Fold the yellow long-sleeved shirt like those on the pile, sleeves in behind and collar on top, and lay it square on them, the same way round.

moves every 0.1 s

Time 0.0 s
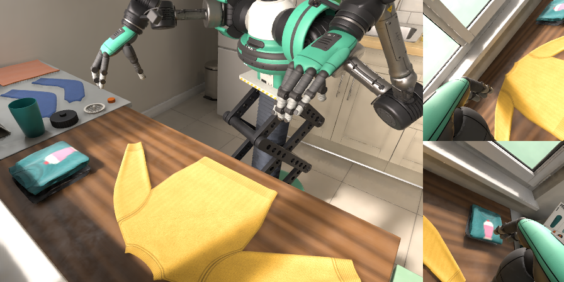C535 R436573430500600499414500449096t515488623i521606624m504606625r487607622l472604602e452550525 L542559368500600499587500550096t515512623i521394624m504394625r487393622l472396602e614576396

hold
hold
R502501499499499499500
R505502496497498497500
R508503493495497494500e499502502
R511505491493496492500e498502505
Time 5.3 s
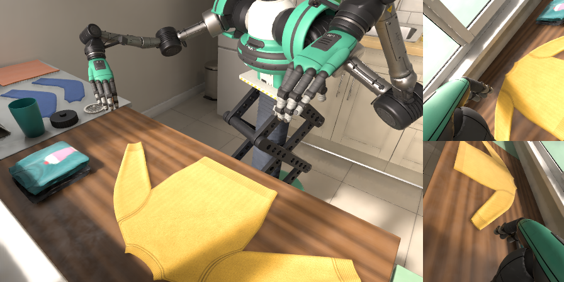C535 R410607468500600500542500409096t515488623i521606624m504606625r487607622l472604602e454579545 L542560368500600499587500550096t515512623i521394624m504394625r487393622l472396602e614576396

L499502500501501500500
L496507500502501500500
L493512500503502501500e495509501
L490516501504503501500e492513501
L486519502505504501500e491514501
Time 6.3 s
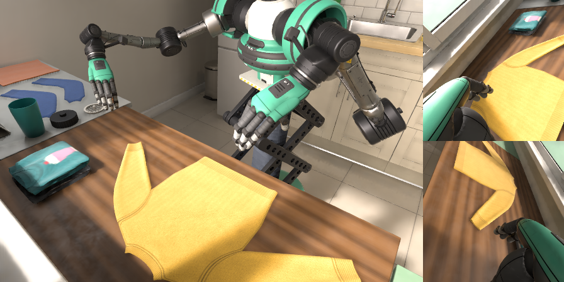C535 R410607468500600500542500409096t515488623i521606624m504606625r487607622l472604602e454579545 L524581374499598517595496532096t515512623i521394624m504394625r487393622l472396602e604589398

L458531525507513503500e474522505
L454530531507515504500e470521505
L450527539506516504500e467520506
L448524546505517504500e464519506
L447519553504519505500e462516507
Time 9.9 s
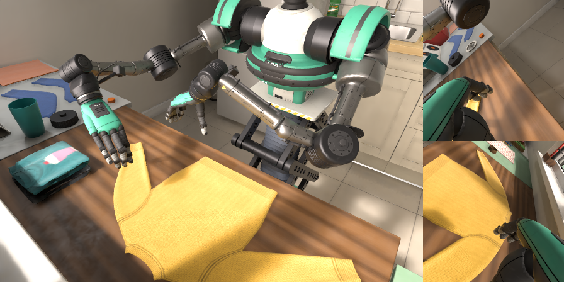C535 R438607389500600500568500427096t515488623i521606624m504606625r487607622l472604602e455579476 L484609423500600501575501434096t515512623i521394624m504394625r487393622l472396602e571594377

B509518527
hold
hold
hold
hold
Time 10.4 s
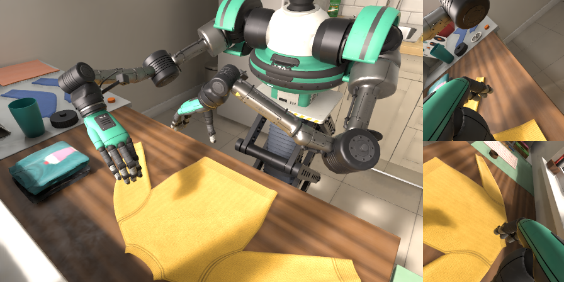C535 R444606379500600500572500430096t515488623i521606624m504606625r487607622l472604602e457579466 L488609416500600500578500437096t515512623i521394624m504394625r487393622l472396602e577594372

hold
hold
hold
hold
hold
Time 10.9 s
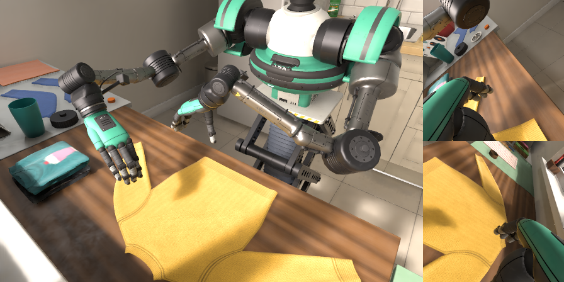C535 R444607379500600500572500430096t515488623i521606624m504606625r487607622l472604602e457579466 L488609416500600500578500437096t515512623i521394624m504394625r487393622l472396602e577594372

hold
R499510498500498500500t500504501i500497501m500496500r500496500l500497502 L500508500t500497501i500503501m500504500r500504500l500503502
R497520497500496500500i500498501m500499500r500494500l500496502 L500517501t500496501i500502501m500501500r500506500l500504502
R496523497500495500500t500516504i500491503m500494501r500495500l500496502 L500520501t500486503i500507502m500504500r500506500l500504502
R495521498500495500500t500506500i500495500m500496500 L499519500t500497501i500505501m500504500r500503500
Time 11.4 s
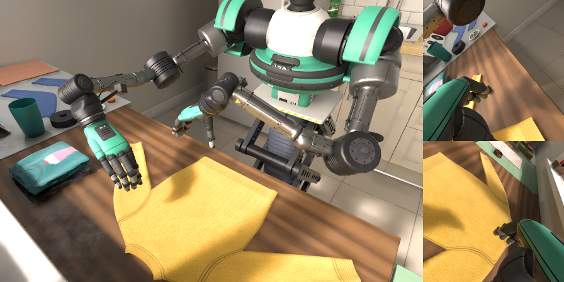C535 R443613378500600500575500434093t515494625i521601626m504603626r488601622l472600604e459580464 L488615416500600500578500437094t515506625i521399626m504396625r488399622l472400604e579596373

R496520498500496500500i500492500m500491500r500495500l500495502 L499518500t500496500i500508500m500510500r500505500l500505502
R497519498500496501500t500501499i500496499m500489500r500492500 L500517501t500497499i500505499m500512500r500508500
R498517498500497501500t500505499i500496498m500495500r500495500l500495502 L500515501t500492499i500504498m500510500r500505500l500505502
R498515498500498500500t500507499i500494499m500496500r500495500l501493503 L500513500t500491499i500507499m500505500r500505500l501507503
R498512499500498500500t500503499i500498499m500495499r500495500 L500511500t500497500i500503500m500505500r500505500l501507503
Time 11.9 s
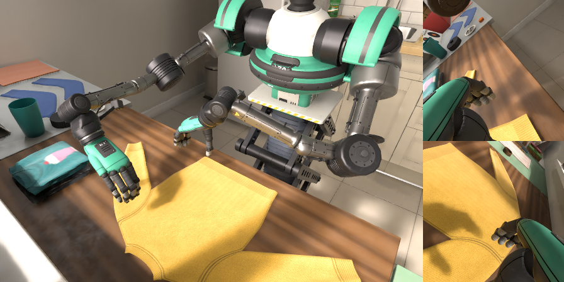C535 R441624377500600500579500439073t515503625i521590626m504592626r488594622l472593607e461580459 L488624416500600500578500437070t515496624i521410626m504411625r488407622l472407607e581599375

R499510499t500502500i500496500m500495500r500495500l500494502 L500510500t500496500i500504500m500505500r500505500l500507502
R500509500t500504500i500496500m500495500r500495500 L500508501t500495500i500504500m500505500r500505500
R500508500i500497500m500499500r500493500l500496500 L500506501t500496500m500505500r500505500l500504500
R500507500t500514500i500494500m500497500r500495500 L500505500t500496500i500504500m500504500r500505500l500503500
R500506500t500502500i500496500m500495500r500497500l500497500 L501506500t500497500i500501500m500501500r500507500l500504500
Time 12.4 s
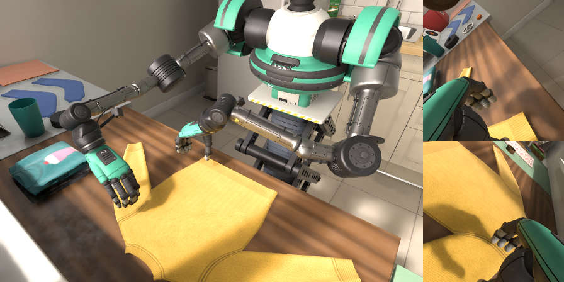C535 R440629376500600500580500440059t515511625i521584625m504586625r488584622l473585609e462581458 L487628416500600500578500437058t515490624i521417626m504418625r488415622l472416609e582601376

R500506500t500502500r500498500 L501506500t500486499i500507500m500503500
R500505500t500503500i500497500m500498500r500497500l500498500 L500505500t500497500i500504500m500504500l500503500
R501504500t500501500i500498500m500498500r500498500 L500504500i500501500m500501500r500503500
R501503500t500502500i500498500r500498500l500499500 L500503501t500496500i500503500m500503500r500503500l500502500
R500502500t500506499i500496500m500496500 L500503500t500499500r500502500l500501500
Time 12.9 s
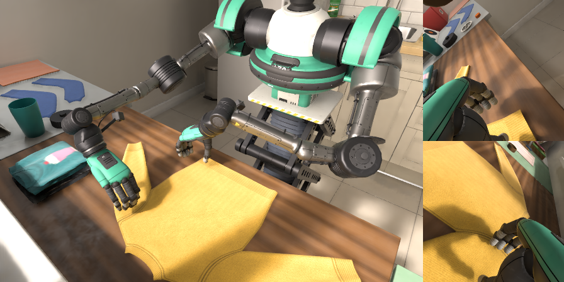C535 R441631376500600500580500440051t515514625i521580625m504581625r488581622l473582609e463581458 L488631416500600500578500437047t515484624i521421626m504421625r488422622l472420610e583602376

Rt500500499i501500500m500499500 L500502500t500496500r500501500l500501500
R500500500t500498500i500501500 Lt500501500m500501500
Li500501500r500501500l500501500
L500500500t500501500m500501500
hold
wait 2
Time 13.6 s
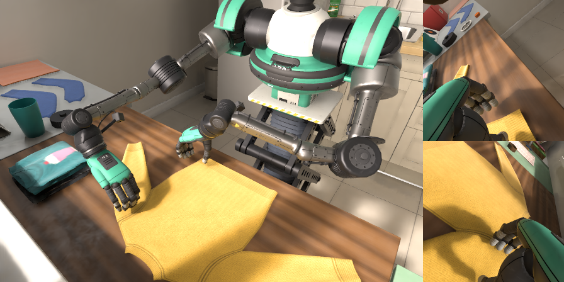C535 R440632376500600500580500440050t515514624i521579625m504580625r488580622l472582609e463581457 L488632416500600500578500437042t515482624i521425626m504424625r488424622l472422609e583602376

R501501501 L501502500
R501503501 L501504500
R501504500 L501505500
R501504500 L500504500
R501504500 L500504500
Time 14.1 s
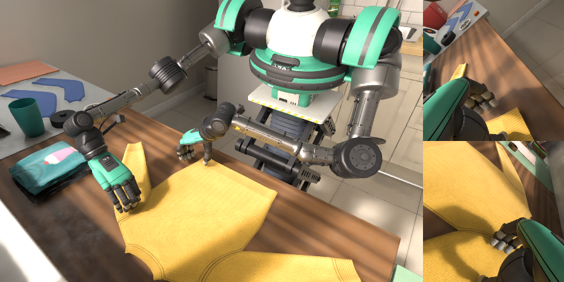C535 R441634376500600500580500440050t515514624i521579625m504580625r488580622l472582609e463582458 L488634416500600500578500437042t515482624i521425626m504424625r488424622l472422609e584602377

R501504500 L501504500
R502504500 L501504500
R502503500 L501504500
R501502500
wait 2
R501502500t500503500i500499500m500499500r500495500l500495500 Lt500499500i500502500r500505500l500504500
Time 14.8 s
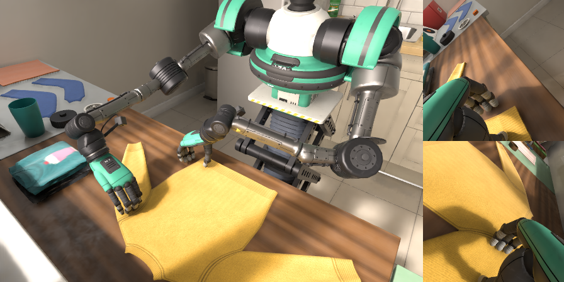C535 R441635376500600500580500440050t515514625i521579625m504579625r488580622l472582609e464583458 L488636416500600500578500437042t515482624i521425626m504424625r488424622l472422609e584603377

R501502499t500511499i500495500m500498500r500493500l500494500 L501501499t501493499i500505499m500502499r500507500l500507500
R502502499t501521496i500490499m500495499l500495500 L502501498t500495500i500504500m500505500r500504500l500503500
R502502499t502531492i500484497m500491498r500496500l500496500 L502501498t501493499i500504499m500502500r500503500l500504500
R501502499t502525492i500484496m500491498r500495500l500495500 L502501499t500500501i500501500l500502500
R501501499t501514495i500488497m500492499r500493500l500493500 L502501499t500497500i500504500m500505500r500504500l500504500
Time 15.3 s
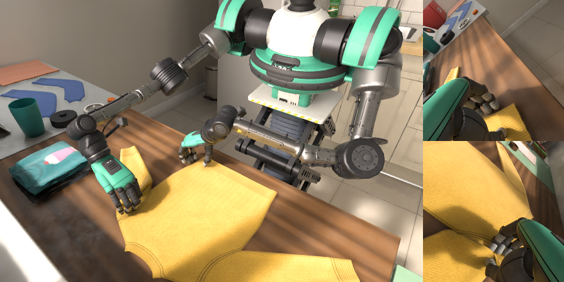C535 R443635375500600500580500440007t517544618i521563623m504569623r488572622l472574609e464583457 L489636415500600500578500437032t515476624i521431625m504427625r488431622l472429610e585603377

R501500499t500502501i500494500m500494501r500493500l500493500 L502501499m500505500
R502500498t500497503i500497501r500494500l500494500 L502502498t500497500i500504500m500505500r500504500l500504500
R502500498r500495500l500495500 L502501498t500497500i500504500m500505500
R502501498t499497502m500498500r500495500l500495500 L502501498i500504500r500504500l500505500
R502501498t499497502r500496500l500496500 Lt500497500i500504500m500505500
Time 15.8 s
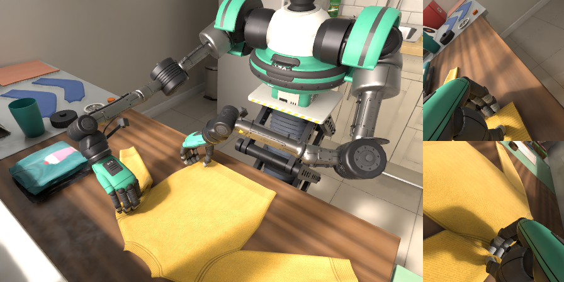C535 R443635375500600500580500440003t516542620i521559623m504562623r488562622l472564609e464583457 L490636414500600500578500437021t515472624i521436625m504435625r488436622l472434610e586603376

R502501499t500499501m500499501l500497500 L501502498i500504500m500505500r500504500l501504500
R502501499t500504499i500497500m500498501r500498500l500498500 L502502498t500497500i500504500
R502501498t501507497i500496499m500497500r500498500 L502502498i500505500m500505500r500505500l500504500
R502501498t501513495i500493498m500496499r500498500l500498500 L502502498t500498501
R502501498t502516493i500491497m500496499r500498500 Lt500498501i500505500m500505500r500505500l500505500
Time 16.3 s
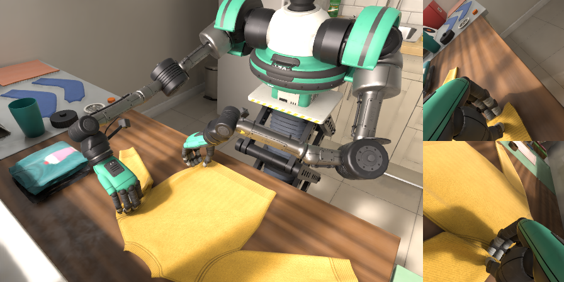C535 R444635374500600500580500440000t516542621i521557623m504558623r488558622l472560609e465583456 L491636413500600500578500437010t515467624i521443625m504442625r488442622l472440610e587603376

R502501498t502518492i499489497m500495499l501498500 L502502498t500497501i500505500m500505500r500505500l500506500
R502501498t502519491i499488496r500498500 L502502498t500496500i500505500m500505500r500505500l500506500
R502501498t502520490i499487495m500495498r500498500l500498500 Lt500495500i500506500m500505500r500505500l500506500
R502501498t502521490m500495498r500497500l500497500 Lt500495500i500506499m500506500r500505500l501506499
Ri500487495 Lt500494500m500506500r500505500
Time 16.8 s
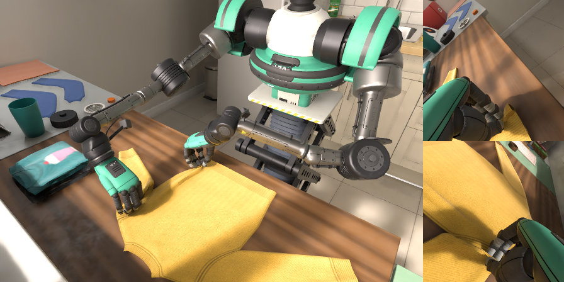C535 R446635373500600500580500440000t516543621i520556624m504556623r488555622l472557609e465583456 L491635413500600500578500437000t515464625i521450626m504449626r488450622l472449609e588603376

Rt503522490m500495498 Lt500495499m500502499
Ri499486495m500494498 Lt501483494i499510496m500505497
Rr500499500l500499500 Lt503472488i498516493m501508495
Rt502522489i498485494m501494498 Lt504466484i498520491m501510495
Ri499484494m501494498r500499500l500498500
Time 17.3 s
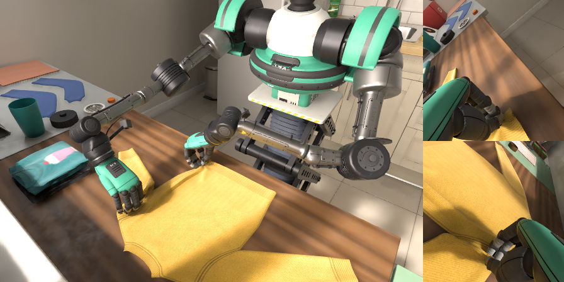C535 R446635373500600500580500440000t516544622i520557625m504555624r488553622l473555609e465583456 L491636413500600500578500437000t514456623i522454624m505451626r488453622l473451609e588603376

Li497516492
Rt503523489r500499500
hold
R500499500500501500500m500494497r500499500 L501500499
R502495499500502500500t503524488i499484493l500499500 L501498498
R503492498500502500500i499483493m500493497r500499500 L501496498
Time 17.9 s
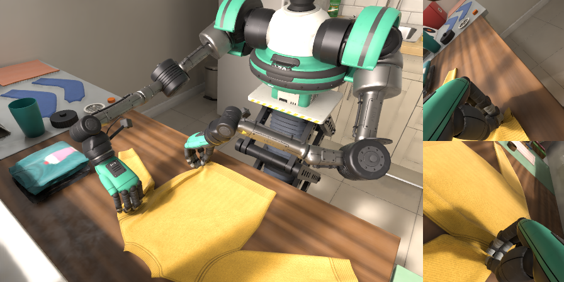C535 R446634373500600500579500439000t516544622i521556625m504555624r488551622l472553609e465584457 L491635413500600500578500437000t513456623i521453625m504451626r488453622l473451609e588603375

R503491497500502500500 L501494499
R503492497500502500500 L501494500
R503491498500503500500 L501494500
R502491498500503500500 L501494499
R502492498500502500500r500499500 L501495499
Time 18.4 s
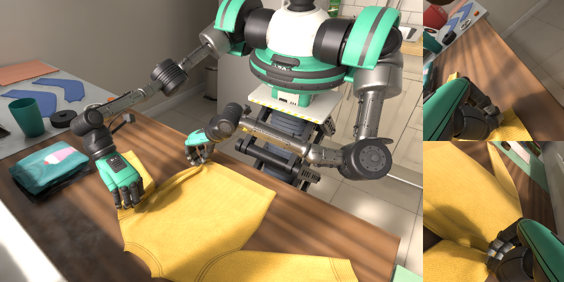C535 R448630371500600500576500435000t516545622i521556625m503553624r488551622l472552609e464584458 L492632412500600500578500437000t513456623i521453625m504451626r488453622l473451609e588602374

L501497500
hold
hold
hold
R504494497500502500500 L502496499
R508488494500503500500 L503493498501500501500
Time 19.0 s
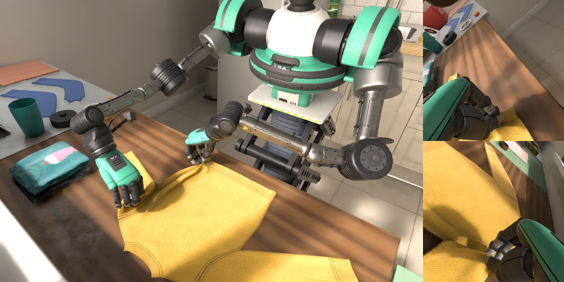C535 R448628370500600500575500434000t516545622i521556625m503553624r488550622l472552609e464584458 L492631412500600500578500437000t513456623i521453625m504451626r488453622l473451609e588601374

R510487492500503500500 L504492498
R510488492500503500500 L504493498501500501500
R509490492500503500500 L504494497501500501500
R509492492500503500500 L505496497501500501500
R510495492500504500500e500499500 L505497497502500501500
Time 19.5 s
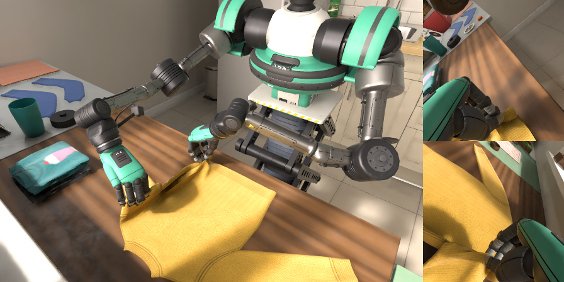C535 R454622366500600500571500429000t516545622i521556625m503553624r488550622l472552609e465583457 L494627411498600502578503437000t513456623i521453625m504451626r488453622l473451609e591601373

R511496492499504500500 L505498497502500502500
R510498491499504500500 L505499497501500502500
R511501491500504500500 L505500497501500502500
R511502491500505500500 L506501496502500502500
R511503491500505500500 L507502495502500502500
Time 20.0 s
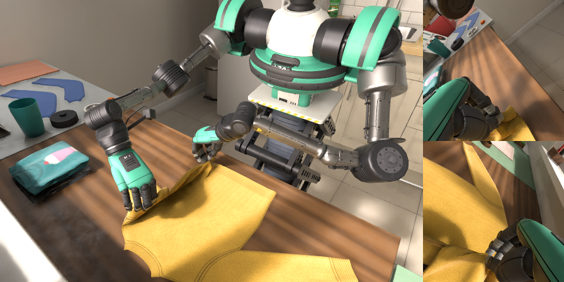C535 R459621361500600500565500424000t516545622i521556625m503553624r488550622l472552609e466584456 L497627409494600505577508437000t513456623i521453625m504451626r488453622l473451609e596602372

R511504491500505500500 L507502495502500502500
R511504491500505500500 L506502496502500502500
R510504492500504500500 L506503496502500502500
R509504493499504500500 L505503496502500502500
R507505494499504500500 L504502497502500502500
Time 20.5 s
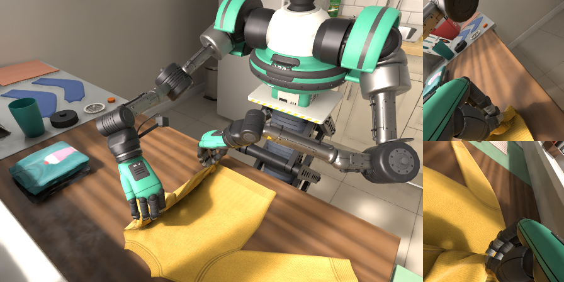C535 R465624357500600500558500418000t516545622i521556625m503553624r488550622l472552609e468586454 L500629407490599509577514438000t513456623i521453625m504451626r488453622l473451609e602602372

R507505495500503500500 L504503497501500502500
R506506496500503500500 L504503497501500502500
R506507495500503500500 L504504497502500502500
R506508496500502500500 L503505498502500502500
R505508497500502501500 L502505498
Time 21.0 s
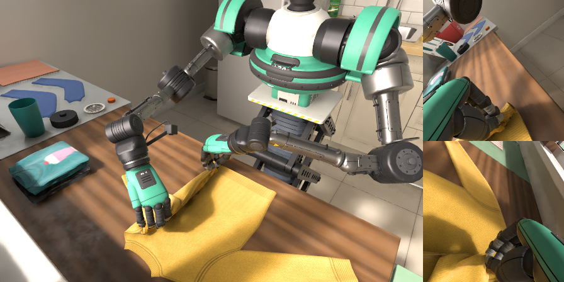C535 R468627354500600500553500415000t516545622i521556625m503553624r488550622l472552609e470588453 L502631405486598512576518438000t513456623i521453625m504451626r488453622l473451609e607603373

R504509497 L502504498501500501500
R503508497500501500500 L502504499501500502500
R502505499500501500500 L502503499
hold
R500500500
